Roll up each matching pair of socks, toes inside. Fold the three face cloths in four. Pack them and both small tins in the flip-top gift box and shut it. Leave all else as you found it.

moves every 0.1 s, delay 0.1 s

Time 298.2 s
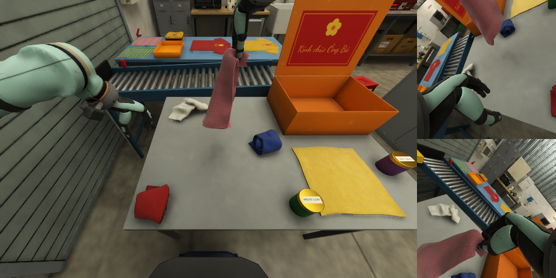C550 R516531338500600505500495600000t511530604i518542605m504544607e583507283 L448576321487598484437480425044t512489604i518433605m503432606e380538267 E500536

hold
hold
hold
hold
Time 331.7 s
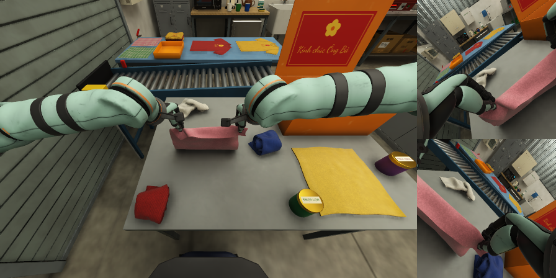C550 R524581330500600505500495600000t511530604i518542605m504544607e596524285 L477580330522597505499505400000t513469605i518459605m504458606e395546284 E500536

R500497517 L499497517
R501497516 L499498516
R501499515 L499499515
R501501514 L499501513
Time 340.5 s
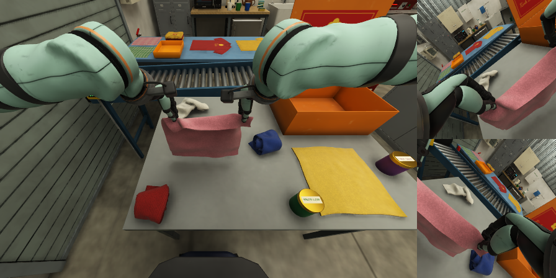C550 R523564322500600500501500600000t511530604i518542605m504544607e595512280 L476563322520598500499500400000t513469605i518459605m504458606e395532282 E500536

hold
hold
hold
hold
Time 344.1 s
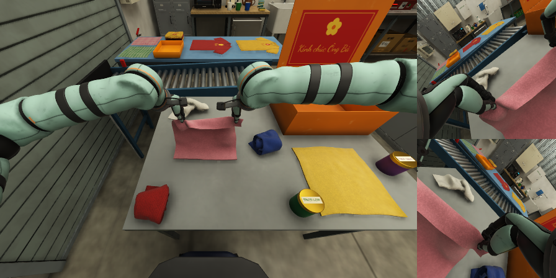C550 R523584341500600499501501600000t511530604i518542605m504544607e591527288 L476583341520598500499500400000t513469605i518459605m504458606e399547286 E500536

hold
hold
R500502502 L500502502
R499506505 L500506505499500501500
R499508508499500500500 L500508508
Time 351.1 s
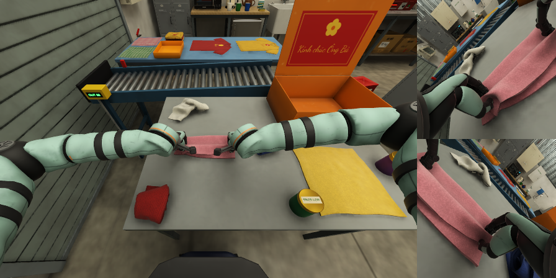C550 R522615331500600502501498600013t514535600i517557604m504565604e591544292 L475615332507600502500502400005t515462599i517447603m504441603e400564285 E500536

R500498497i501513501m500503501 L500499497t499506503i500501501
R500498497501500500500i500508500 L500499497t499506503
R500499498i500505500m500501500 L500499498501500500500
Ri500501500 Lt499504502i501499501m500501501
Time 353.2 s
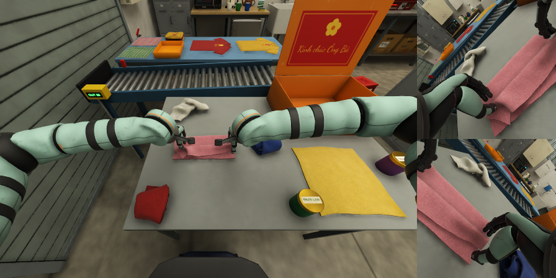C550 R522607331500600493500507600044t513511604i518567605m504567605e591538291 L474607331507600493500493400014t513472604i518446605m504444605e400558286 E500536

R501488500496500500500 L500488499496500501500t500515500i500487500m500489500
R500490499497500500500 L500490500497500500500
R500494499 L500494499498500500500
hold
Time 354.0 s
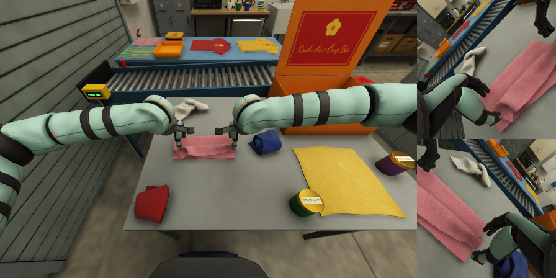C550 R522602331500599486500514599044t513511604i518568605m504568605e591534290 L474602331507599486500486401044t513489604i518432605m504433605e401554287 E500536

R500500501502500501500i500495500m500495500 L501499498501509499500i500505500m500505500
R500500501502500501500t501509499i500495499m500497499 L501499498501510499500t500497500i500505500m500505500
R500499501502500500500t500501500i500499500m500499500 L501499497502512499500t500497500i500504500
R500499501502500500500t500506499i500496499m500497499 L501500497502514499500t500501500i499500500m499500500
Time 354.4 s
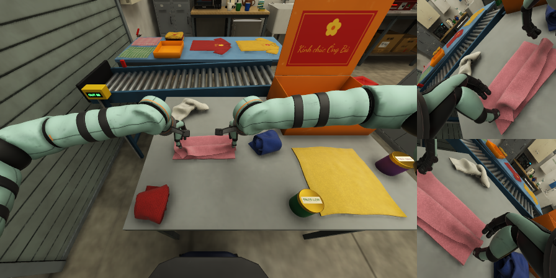C550 R522602332499599488500512599030t513519604i518561605m504562605e591535290 L475602331506599487485488402031t513483604i518439605m504440605e399555286 E500536

R499499501503500501500t500497500i500501500m500500501 L500500497502514498500t500491499i499505499m500503499
R499499502503500501500m500501500 L501499497502515498500t500499500i500501500m500501500
R500500502503500501500 L501499497502516498500t500496500i500503500m500502500
R500500501503500501500i500501501 L501500498502517498500t501487497i500509498m500505499
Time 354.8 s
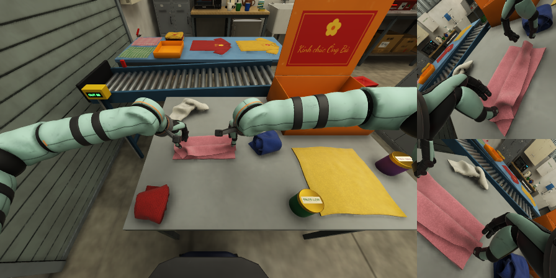C550 R522603333499600492500508600031t513518604i518561605m504562605e591535291 L475603330505599489466491407023t513478604i517442605m503442605e396558283 E500536

R500500501503500501500 L501500497502518498500t500501500i500499500m500499500
R500500502503500501500 L502499497503518498500t499505501
R500500502503500500500 L502500497503517498500m500497501
R500500502503500500500 L501500497502517498500
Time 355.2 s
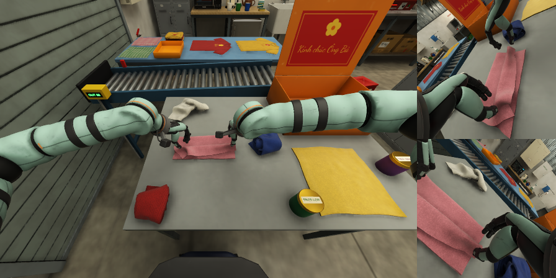C550 R522603335497600496500504600033t513516604i518562606m504562605e592537290 L476603329505599491439496421023t513478604i518442605m503442605e393560281 E500536

R499500502503500501500 L501500497502517498500
R499500502503500501500 L501500497502517499500
R500500501503500501500 L501500497502516499500
R500500501503500501500 L502500497502515498500
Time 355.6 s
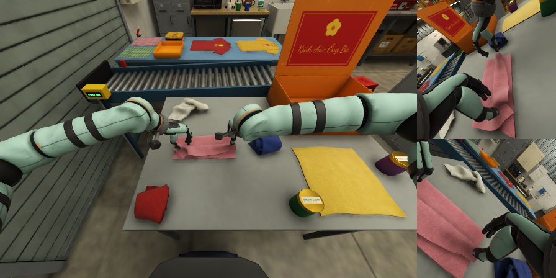C550 R521604336496600500500500600033t513516604i518562606m504562605e592538291 L476604328506600493423500437026t512480604i518441605m503441605e392562280 E500536

R500500501 L501501497502514498500
R500500501502500500500 L501501497502513499500
R500501501503500500500 L501501497501511499500
R500501501 L501501498501510499500
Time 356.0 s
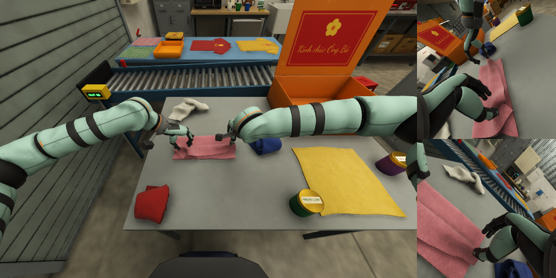C550 R521605337496600504500496600033t513516604i518562606m504562605e592539291 L477605327507600494410503457026t512480604i518441605m503441605e392564279 E500536

R500501500501500501500 L501501498501508500500
R500501500501500501500 L501500498501506500500
R500501500 L501501498501505499500
R500502499501500500500 L500502498
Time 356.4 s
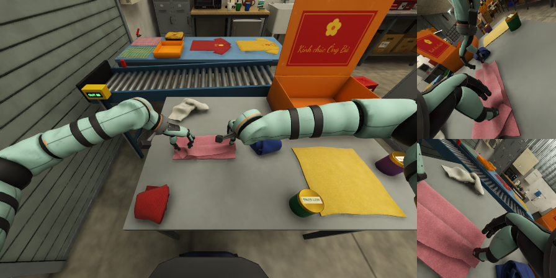C550 R521606338495600506500494600033t513516604i518562606m504562605e592540291 L477606327507600495406505468026t512480604i518441605m503441605e393566280 E500536

R500503499 L500502499500501500500
R500503499 L500503499
R501505499 L500506499
R501507499 L500507499
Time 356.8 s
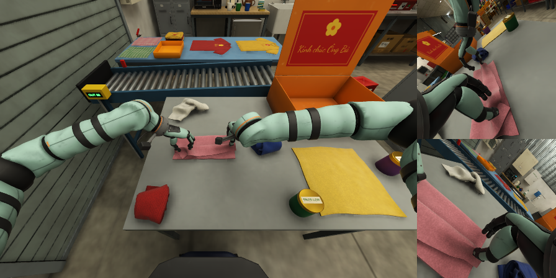C550 R521608338495600507500493600033t513516604i518562606m504562605e592542291 L477608327507600495405505469026t512480604i518441605m503441605e393567279 E500536

R500508499 L500508499
R500509499 L500509499
R500509498 L501508499
R500508498 L501507499
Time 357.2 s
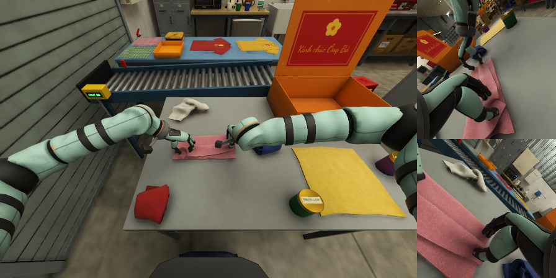C550 R521612338495600507500493600033t513516604i518562606m504562605e591545291 L477612327507600495405505469026t512480604i518441605m503441605e394570279 E500536

R500506499 L500506499
R501504499 L500504499
L500502499
hold
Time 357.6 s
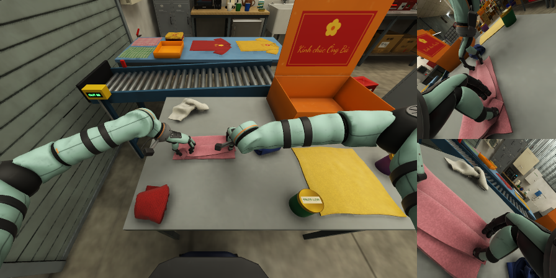C550 R521615338495600507500493600033t513517604i518562606m504563605e591547292 L477615327507600495405505469026t512480604i518441605m503441605e394572279 E500536

Rt499500501 Lt501500500
hold
Rt499496501i500503500m500503501 Lt501503500i500497501m500497500
R500501499t499489500i500510499m500509500 Lt501510500i500490501m500491500
R500501498t499481500i500517499m500517500 L499500498t501516500i500485500m501485500
R501500497t499479499i500515499m500516499 L498499498t500516500i500485499m501485500
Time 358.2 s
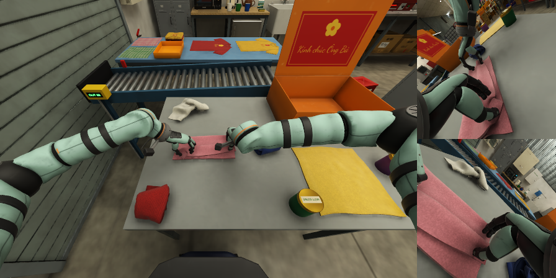C550 R521615338495600507500493600035t513517605i518564606m504564605e591547292 L477615327507600495405505469028t513481604i518440606m503440605e394572279 E500536

R501500496t500481498i500506500m500513499 L497499498t500514500i500489499m501488500
R501501495499500500500t500486498i500499501m500503500 L497499498500500501500t500510499i500497499m500492499
R500501495t500496500i500496501 L498499499t500504499i500503500
R500500495t501515501i500491500m500493500 L498499499t500488500i500507501m499502500
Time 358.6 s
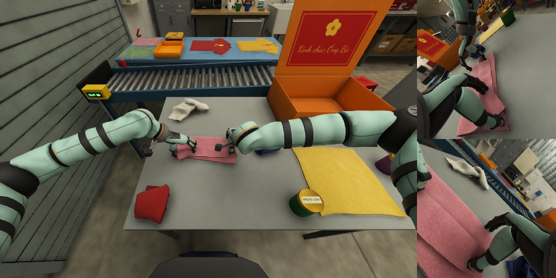C550 R521615337495600506500494600071t512497604i518578605m503582605e592547291 L476615327507600495405505469062t513498604i518423605m504424605e393571278 E500536

R500500495t501531499i499483499m500490500 L498498498t501471497i500516500m499510500
R501500496t503543494i499476497m500486499 L498498498t503459491i500524497m500516499
R501500497t502534492i500481496m500487498 L497499499t503466489i500523495m500516498
R500500498500500500500t501518494i500486496m500486498 L498499499t501483494m500514498
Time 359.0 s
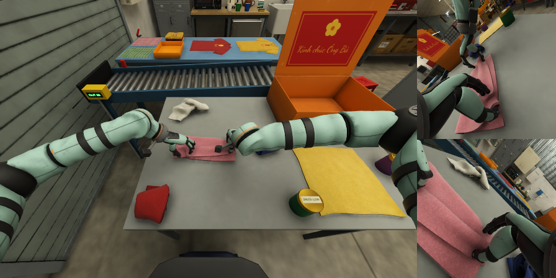C550 R521615335495600505500495600033t514521604i517560605m504571605e592547292 L475615327506600495405505469026t514473602i518439605m504432604e393571278 E500536

R500500497t499503499i500493499m500490500 L498499499t499500502i500506499m500509500
Rt498498501i500496500m500495501 Lt498508505i500501500m500505501
Rt498497501i500498501 Lt498509505i500500501
Rt498497501m500498500 Lt499507504
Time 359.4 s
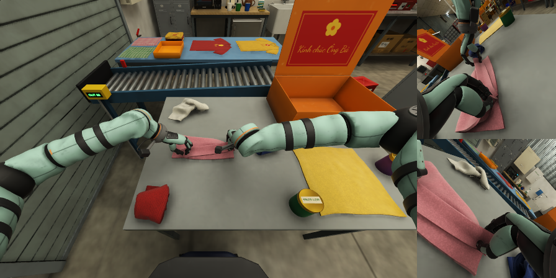C550 R521615334495600506500494600015t516529602i517554604m503559604e592547291 L474615326507600495405505469004t514462599i518448603m504443604e392571277 E500536

Rt498497501i500499500m500498500 Lt499506502i500499501m500502500
Rt498497501
Rt498497501i500500501m500499500 Lt500503501
Rt498497501 Lt500503501i500498501m500502500
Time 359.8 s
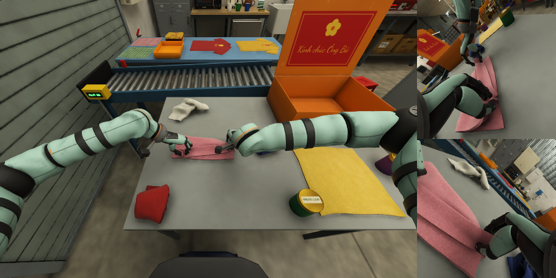C550 R521615335495600506500494600018t515526603i517554604m503558605e592547291 L474615326506600495405505469013t513470603i518447604m504443605e392571277 E500536

Rt498497501i500501500
hold
Lt500502500
R501500499
R501498501 L501497499
R501496503 L501495499
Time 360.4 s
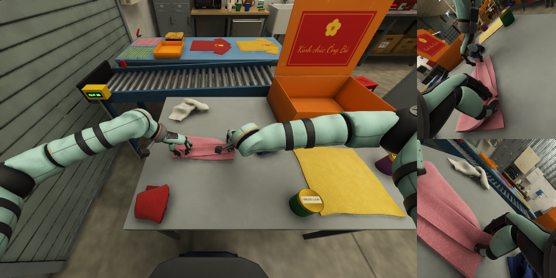C550 R521615335495600505500495600021t515524604i517555605m503558605e592547291 L474614326506600495405505469017t513474604i518446605m504443605e392571277 E500536

R501493504 L500493499i500498500
R501491504e498492501 L500490499
R501487502498499500500i500500501e499489500 L499487499499498502500
R502484500496497500500t499500500 L498485499498496503500
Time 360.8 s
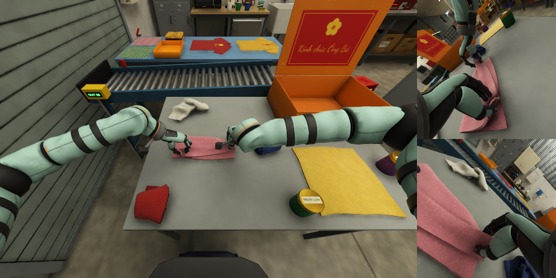C550 R521612336495600505500495600022t513522604i517555605m503558605e592544291 L474611326506600495405504469017t513474604i518444605m504444605e392569277 E500536

R504481499494495499500 L496481499498494505500
R506480500492494499500t500494500i500507500m500505500 L495479499497492506500t500509501i500495501m500494501
R506479501490493499500t500488500i500512500m500510501 L494479499497491507500t500514501i500489501m500488501
R505479500490492499500t500484500i500517500m500515501 L494480499497492507500t500517500i500486500m500485500
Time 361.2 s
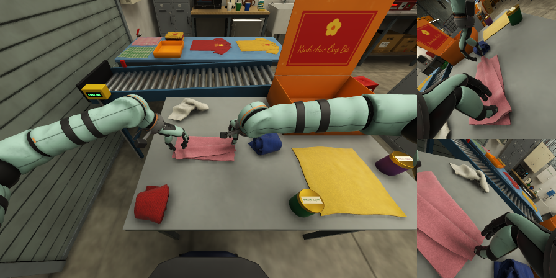C550 R523605336496600496494504600024t513521604i517557606m503559605e594538290 L472604326500600492408497461020t513476604i518443605m504443605e391562279 E500536

R505483500492494499500t500485500i500514500m500514500 L495483499497493506500
R504487500494496500500 L496487500498494505500t500506500
R502492499496497500500 L498492500
R500496499m500501500 L500496499500499501500
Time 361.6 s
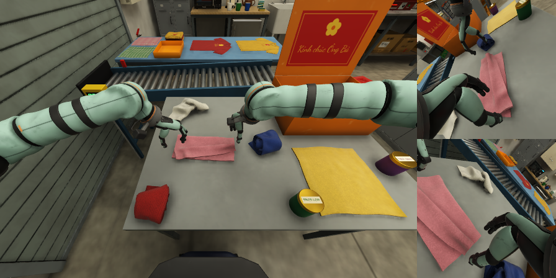C550 R525598336498598482484517597060t513503604i518575606m503576605e595534288 L469597326492599487414486451051t513492604i518429605m504429605e391555280 E500536

Ri500501500
hold
Rt500504500i500498500m500497500
R500501497503500501500t500509500i500492500m500492500
R499504495507499501500t500513500i500489500m500488500
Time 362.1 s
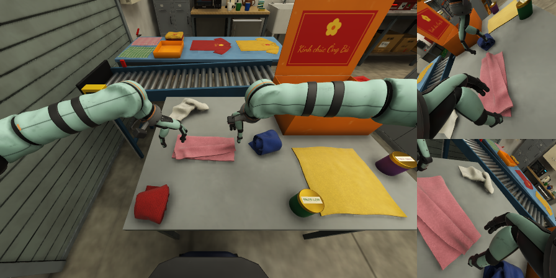C550 R525598336498598482483518597060t513503604i518575606m503576605e595533288 L469597326491599487414486450051t513492605i518429605m504428605e391554280 E500536

R497506493509498502500t500512500i500489500m500488500
R497507491510498502500t500511500i500489500m500488500
R496508491511498502500t500508500i500494500m500495500 L500499499
R496509491511497503500t500502500i500494500m500495500
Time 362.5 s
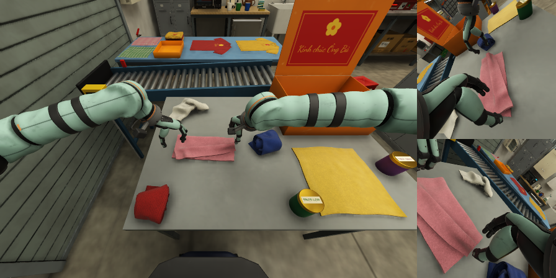C550 R524600334496600494481505598033t513517605i518562606m503561605e598536287 L469597326491599487414486450051t513492605i518429605m504428605e391554280 E500536

R497509491510497503500t500503500
R498509492509498502500t500506498i500494498m500497499
R498508494507499501500t500501500i500499500m500499500
R498508496505499501500t500500501i500501500
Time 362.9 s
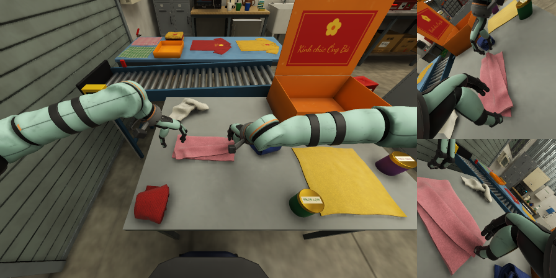C550 R522605332492599509477489597021t513522604i517555605m503556605e600542286 L469597326491599487414486450051t513492605i518429605m504428605e391554281 E500536

R499509497t500498501
R500509498e497505502
R500509499
R500508499
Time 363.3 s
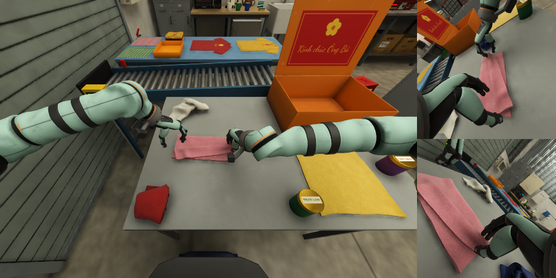C550 R521609331491599514476485596022t513522605i518556605m503556605e600546286 L469597326491599487414486450051t513492605i518429605m504428605e391554281 E500536

R500508499
R500507499
R500506499
R500504499
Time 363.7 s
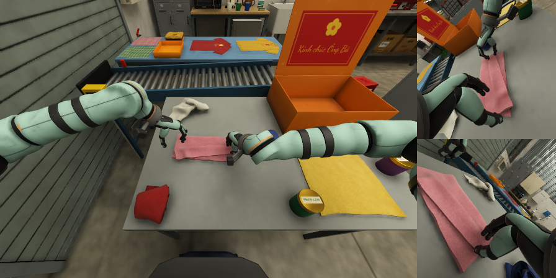C550 R521613331491599514476485596022t513522605i518556605m503556605e600548287 L469597326491599487414486450051t513492605i518429605m504428605e391554280 E500536

hold
Rm500501500
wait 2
R501500498t500505500i500495500m500496500
hold
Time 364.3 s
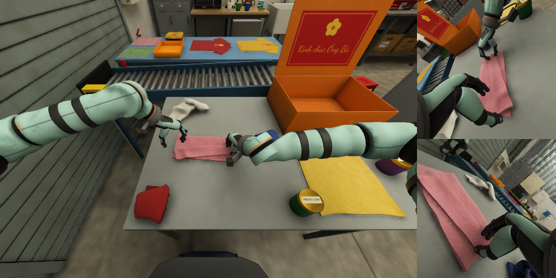C550 R521614331491599514476485596022t513522605i518557605m503557605e600549287 L469597326491599487414486450051t513492605i518429605m504428605e391554281 E500536

R501500497t500505500i500495500m500495500
Rt500505500i500494500m500495500
R501501497t500505500i500494500m500495500
R501501496t500505500i500493500m500495500
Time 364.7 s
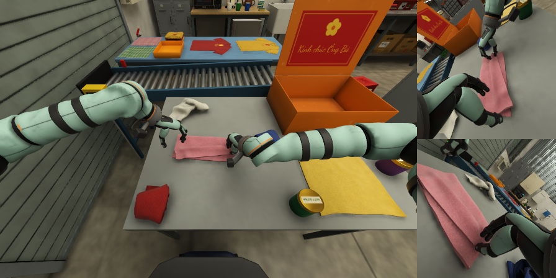C550 R522614330491599514476484596014t513526605i518553606m503553605e600549286 L469597326491599487414486450051t513492605i518429605m504428605e391554281 E500536

R501501496t500506500i500492499m500494500
R501501496t500506500i500491499m500494500
R501501496t500507499i500491498m500494499
Rt500509499i500496499m500499499
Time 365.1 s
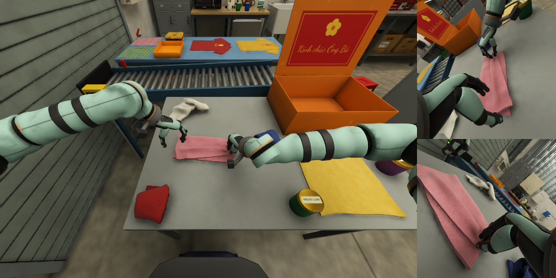C550 R522614329491599514476484596005t513530606i518547607m503549606e600550286 L469597326491599487414486450051t513492605i518429605m504428605e391554281 E500536

R501502497t501512496i499490497m500495498
Rt503527487i498480491m501490495
R501501498t506538476i496471484m501484492
R501501498t506539473i497470482m501484491
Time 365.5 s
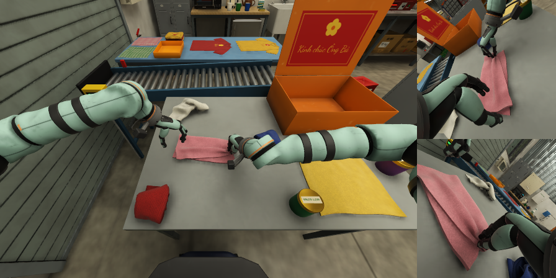C550 R522614329491599514476484596001t512534606i518546607m503548606e601550286 L469597326491599487414486450051t513492605i518429605m504428605e392554281 E500536

Rt507531478i497477485m500487493
Rt508529480i498482488
hold
Rm500488494
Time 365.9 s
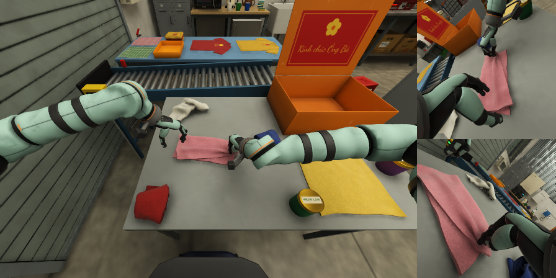C550 R522615329491599514476485596000t511544601i517533602m504543604e601550286 L469597326491599487414486450051t513492605i518429605m504428605e391554281 E500536

R500498498498501500500
R500496498497501499500
R500494499496501499500
R500492499494501499500
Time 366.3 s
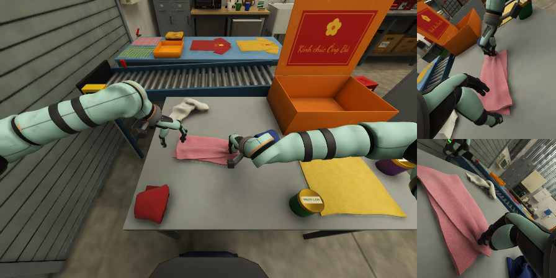C550 R522614328492599511477488597000t511545601i517534602m503543604e600549286 L469597326491599487414486450051t513492605i518429605m504428605e391554281 E500536

R500492498494502499500
R500494497494502499500
R499496496495502499500
R499497495495503499500
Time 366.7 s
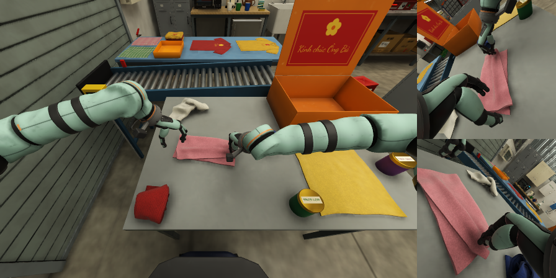C550 R522611327494600502480497598000t511545601i517534602m503543604e599545287 L469597326491599487414486450051t513492605i518429605m504428605e391554281 E500536

R500499493495504499500
R500499492495505499500
R499498492495505499500
R498498491495505499500
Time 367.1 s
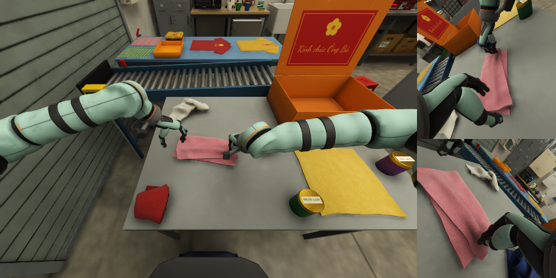C550 R522611324495600495486505599000t511545601i517534602m503543604e597543288 L469597326491599487414486450051t513492605i518429605m504428605e391554280 E500536

R499499492496504499500
R499499494497503500500
hold
R500498498499500500500
